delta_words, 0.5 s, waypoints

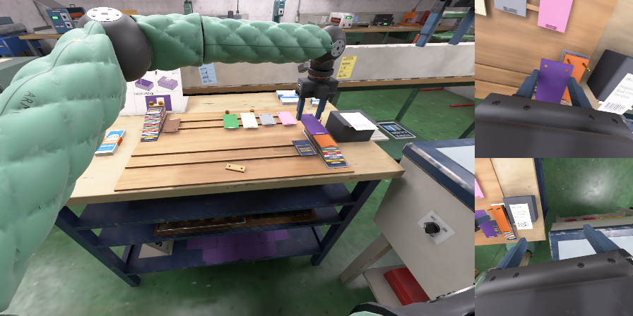R 562 92 607, 0 100 0, 97 0 24, 110. L 241 306 575, 0 100 -1, 99 0 11, 57. Camera 401, 0 65 76, 100 0 0

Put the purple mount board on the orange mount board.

R left 1 tipaway 0 L right 45 down 7 away 10 tipaway 0 close 4
